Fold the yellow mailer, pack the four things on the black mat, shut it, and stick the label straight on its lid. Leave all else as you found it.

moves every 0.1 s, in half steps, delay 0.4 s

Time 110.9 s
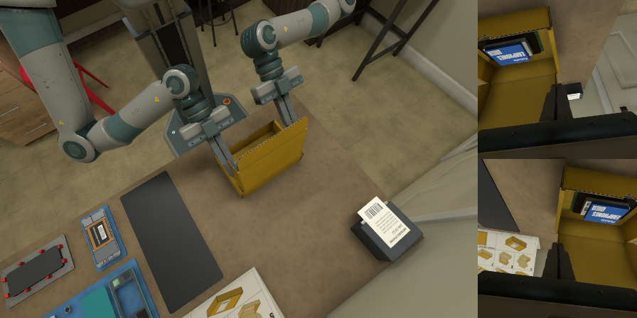C568 R487645293541565436584500554002e383633316 L530645322542566438583500556002e560619422

R485536522446498468500e455514543 L487542526447502463500e462534551
R489528517460498477500 L488532520462502473500
R493516513477498488500 L492520514480502484500
hold
L497506504499500498500
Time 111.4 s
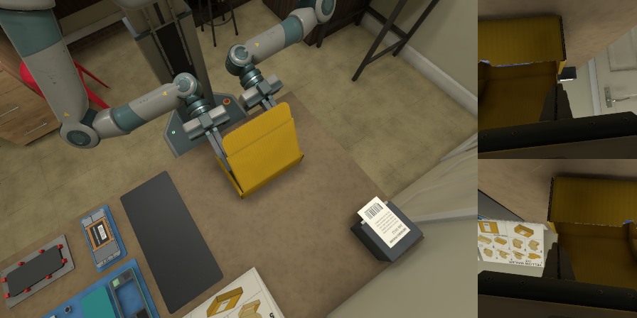C568 R484651298547529417587495548002e372639329 L527651326557530423580505560002e551629434

L497504504
hold
hold
hold
R499498503501500502514
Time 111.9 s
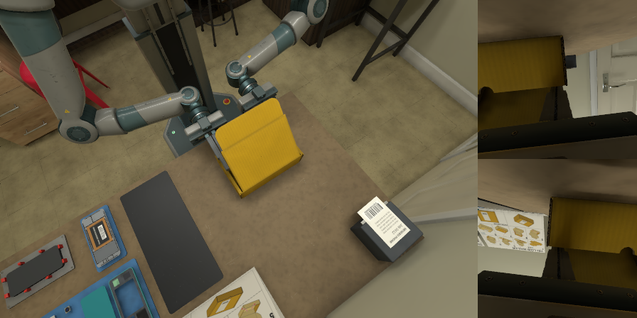C568 R483655300550509414586495550002e368640332 L525654328558509419581505558002e548632438

hold
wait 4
R497498506
R481494531500498500500
R461492562498496501500
R444490588497496504500e454502537
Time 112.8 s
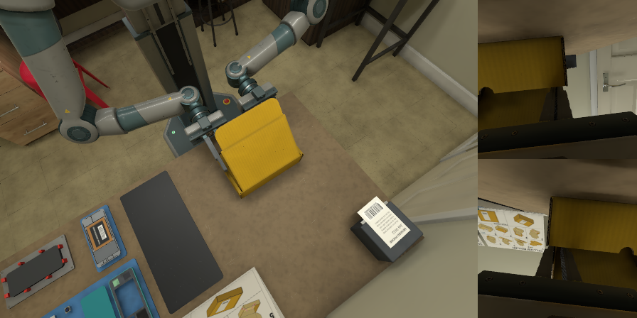C568 R483655300550509414586495550016e368640333 L525654328558509419581505558002e548632438

R438488591499492503504e443496529
R444476556513474502500e414462472
R453464514527452499509e380412406
R459452479537434498500e355360354
R464448467545426498505e351316333
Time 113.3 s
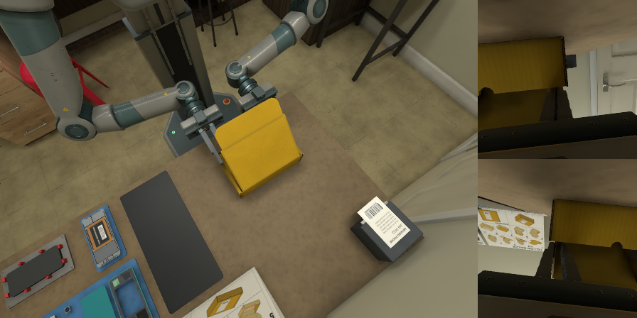C568 R480654305551509415586496551016e364641336 L525654328558508419581505558002e548632438

R466444468547424502500e364288340
R472442470543426508506e388280359
R480442477533436518500
R489446481522446527500e462336407
R499446487513454532506e489366422
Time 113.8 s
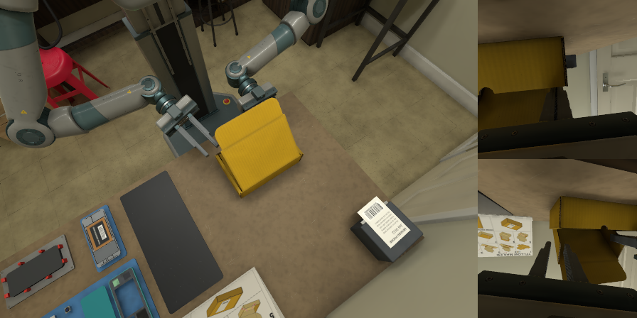C568 R470649312571519432571489570030e343624320 L525654328558508419581505558002e548632438

R508450489505460534500e510386428
R512450493501464536500e529398429
R513452495498466538500e545406432
R514454497495466541506e556412432
R514454497495464544500e564418435
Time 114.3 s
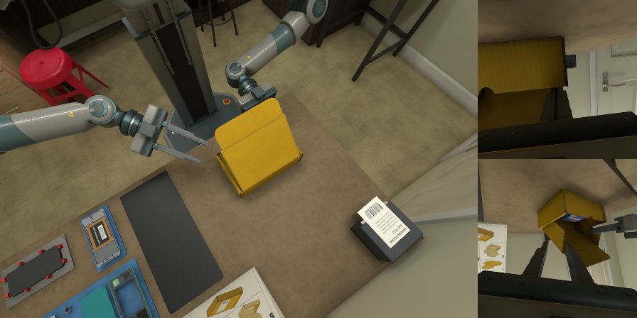C568 R466640306588539474537475589042e328589297 L525654328558508419581505558002e547632438

R516454496494462547500e577426437
R520452498493460550507e595430436
R529446502490454556500e630422428
R543448511484450562500e675416424
R564460522475444562500e719416429
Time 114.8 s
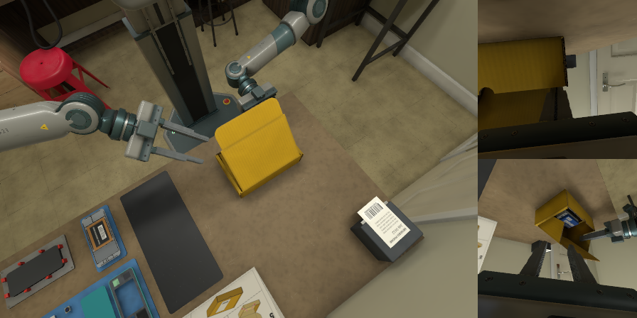C568 R469630304578563495519483597048e336571285 L525654328558508419581505558002e547632438

R586474535467444560500e758420446
R604490543459444554500e779430471
R612502550453446551500e786454500
R619508553451446548500e785474532
R615512555453448544500e766476556
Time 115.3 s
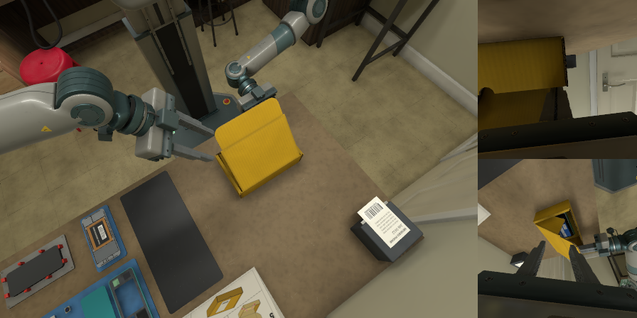C568 R475621304550586508493495600055e362556271 L525654328558508419581505559002e547632438

R588506543465462531500e691480552
hold
hold
hold
hold
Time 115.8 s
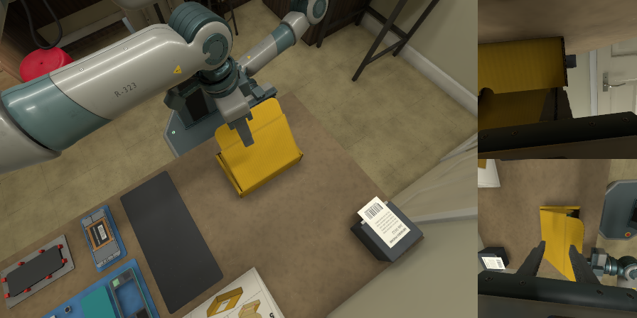C568 R497621313516598493455513588055e415547271 L525654328558508419581505558002e547632438

hold
R492514511
R487530521
R480544529
R480550529497500499500
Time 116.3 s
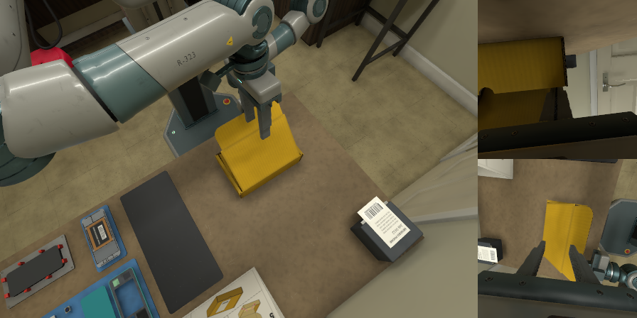C568 R503621316510598485446518582055e429545276 L525654328558508419581505558002e547631439

R484552525494500497500
R487554518489500492500
R489558513485500490500
R493558508482500487500
R502554495480500488500
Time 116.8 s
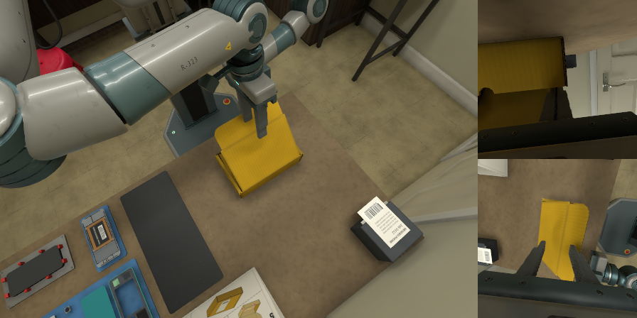C568 R501627319510598485446518582055e430549276 L525655328558508419581505558002e547631439

R506548485484500491500
R502528495491500496500
R494506506500500500500
R486486517510500506500
R486474519514500508500
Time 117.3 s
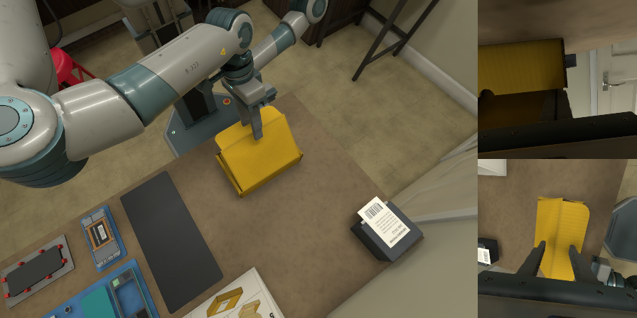C568 R499637321516596476448529580055e431556278 L525655328558507419581505558002e547631439

R488478516514500508500
L499500503503498501514
hold
hold
L498498501501500502500
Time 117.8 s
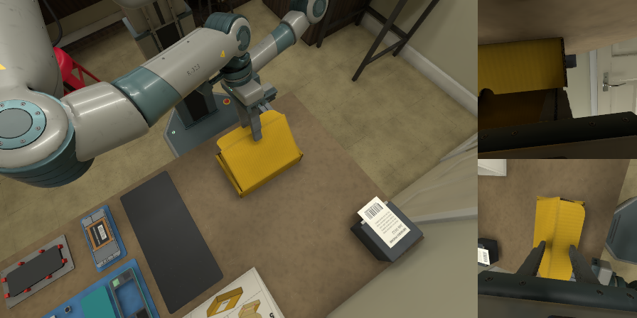C568 R499639322516595475448530580055e432557278 L525655328558508419581505558002e547631439

L494498506
L480496529500502500500
L461492558501504497500e496512534
Re503494501 L446490580503504496500e492512548
L447488586504508500496e499504553
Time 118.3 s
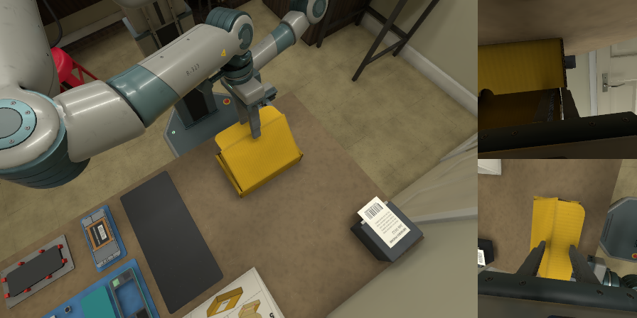C568 R498637323513597480447524581055e431556277 L525655328558509419581505559016e547631439

R496508505 L481490565513520516500e552460561
R493516508500500500503 L526490538522536536497e616402566
R491526512 L564490517529548553500e665342571
R492528514 L579490507534554561500e678300573
L579488507536554565500e660280571
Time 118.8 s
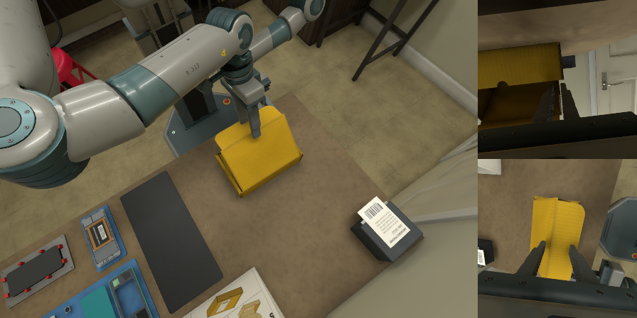C568 R498636323513597480447524581055e431556277 L519654338556510418582503557012e546633445

R495512507 L575486507537552562500
R495504503499500498500 L556484506527540549500e580342554
L532484505517524532503e534418545
L513490502507512517503e501482538
L503494501503504505495e483518532
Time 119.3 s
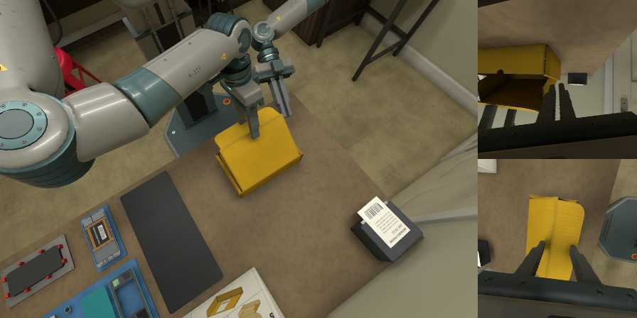C568 R497641325513597480447524581058e432558278 L528653343524538411592522533008e572606458

Le478530530
Le473536529
Le473536529
Le470536528
Le470538528
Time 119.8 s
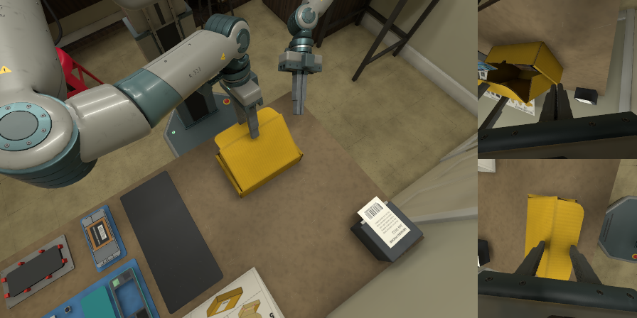C568 R497641326513597480447525581058e432559278 L535652343498551414590539521003e581588468

Le467538527
Le464540527
Le463540525
Le462542526
Le461542524
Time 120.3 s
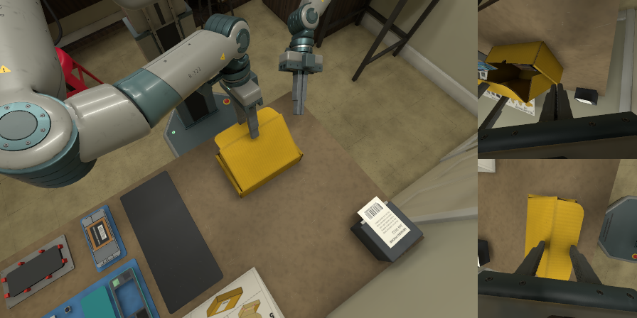C568 R497641326513597480447524581058e432559278 L535651343498552414590539521003e575595473

Le458544523
Le455544522
Le453544522
Le450546521
Le448546517
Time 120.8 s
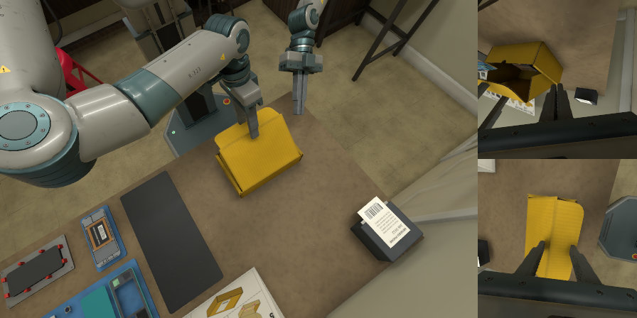C568 R497641326513597480447524581058e432559278 L535651343498552414590539521003e568603479

Le445548517
Le441548514
L498498501500500500495e441548512
L507500496507506508500e493512492
L521500488516514521500e563460465
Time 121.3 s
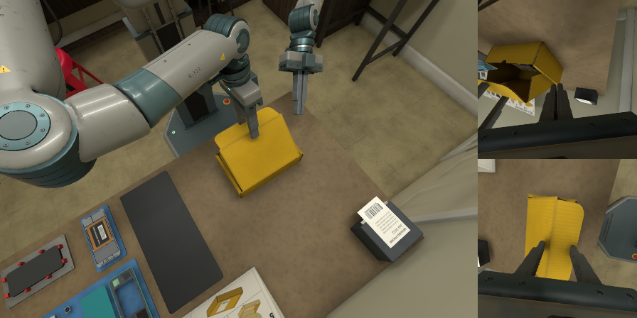C568 R497641326513597480447524581058e432559278 L535651343498552414590538521003e559611483

L535500481526520531500e616414438
L548506462539520538500e618422403
L550512442553518542500e585466360
L546516418565514544500e540518311
L532518398573514544500e506546263
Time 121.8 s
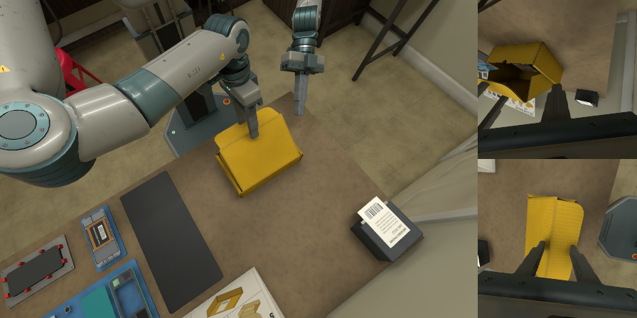C568 R497641326514597480447525581058e432559278 L536652343494554416589541520000e554616483

L513520388572512540500e492536242
L494522382567510534500
L467526383555506520500
L442532386541504507500
L416538393527502499500
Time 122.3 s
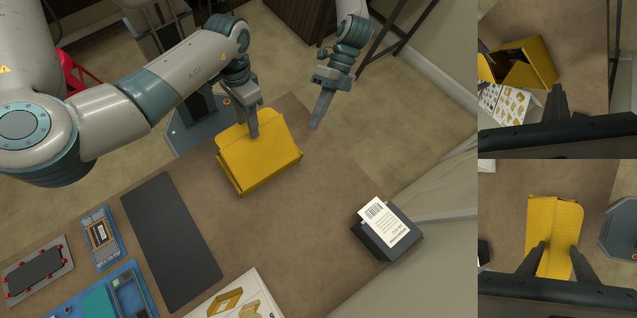C568 R497641326513597479447524581058e432559278 L546656331469573440578556528000e568611456

L396542400517500493500
L379544409509498491500
L365546421
L385538445
L424524469
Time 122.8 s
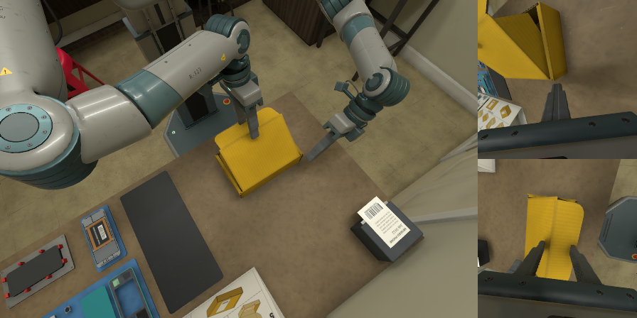C568 R497641325513597480447524581058e432559278 L541662308454583470571555544000e563613413

L465510487
hold
hold
L498498501
hold
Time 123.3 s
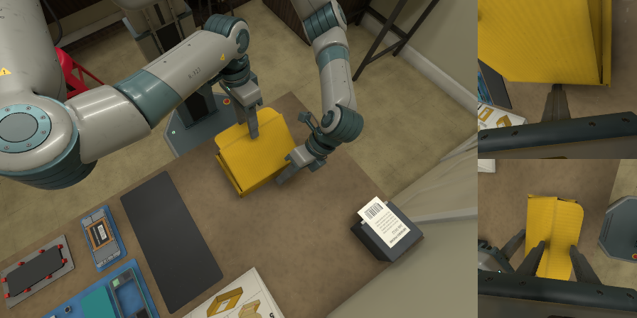C568 R497641325514597480447524581058e432559278 L520670294457586473572551547000e551617397

L496498505
L494498510
R502506499497500499500 L491498516
R504514495494500497500 L490498519
R509520488490500494500 L491498516
R513520482489500492503
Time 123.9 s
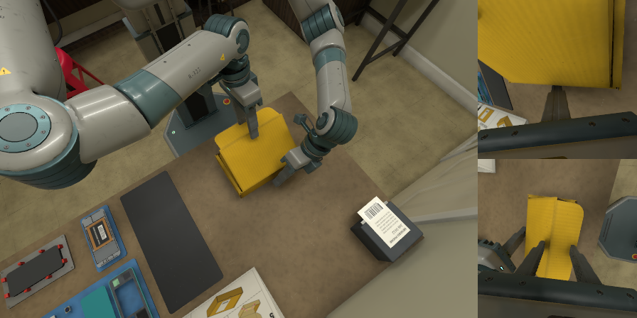C568 R497641325513597480447524581058e432559278 L517671293457586473572551547000e550618396

R516518475489500492500
R519516471489500492500
R513516479490500494500
R506518490493500495489
R500520500
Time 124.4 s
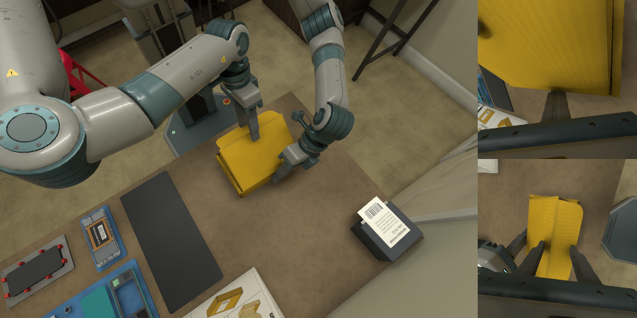C568 R498644324515596476447528580060e433561279 L516671295458586472572551547000e550619399

R496524505
R496528505
R497530504
R497530504
R497530504500500500503
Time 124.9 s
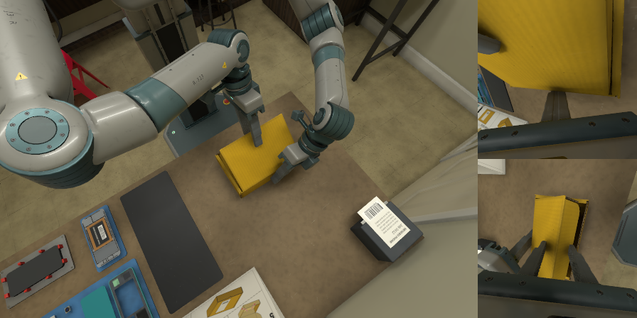C568 R500647321519594471449534579051e433563279 L516671295458586473572551547000e550619399

R496530505
R496530505501500502505
R494526506
R491526512500500500517
R490524515504500503500
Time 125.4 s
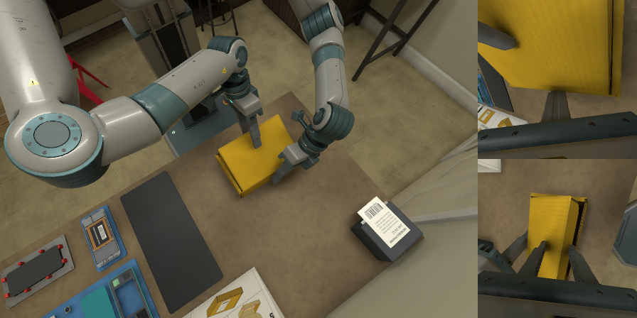C568 R499652322519594471449535578052e433567280 L516670295458586473572551547000e550619399

R487518518507500505506
R487518518514500508500
R489518517517500511504
R490518515521500513500e491498496
R492516511524500514500
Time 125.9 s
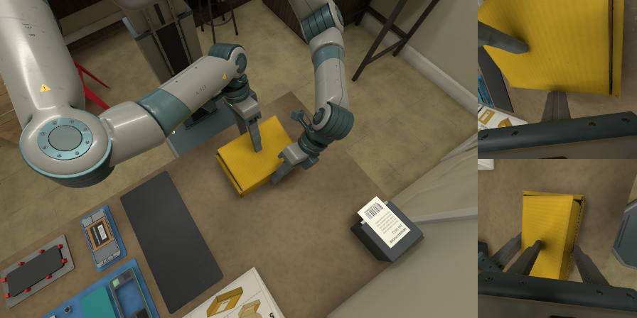C568 R498657323519594471449535579075e433571281 L516671296457586473572551547000e550619399

R495512507521500513500
hold
hold
hold
hold
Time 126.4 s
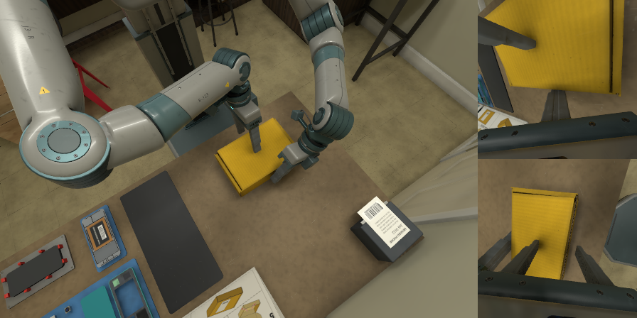C568 R497660325512597481447523581085e431571281 L516671296457586473572551547000e550619399

R497502504
R497506504503500501500
R497510504504500503500
hold
R496502500504502503495 L503496501499502498510
R489478488507516501500 L525484495491510489508
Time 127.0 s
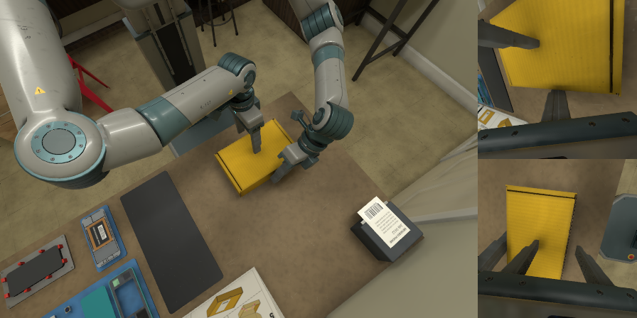C568 R497661326509599486446516583085e431571280 L516671296457586473572551547000e550619399

R483456473511534499486 L550470491482520476508
R475444454516552496500 L571456493471530464500
R469446444519566497477 L579446502464538456515
R463456433522576495500 L582442512461542451500
R461464430522582495490e402496472 L584442515459546447503
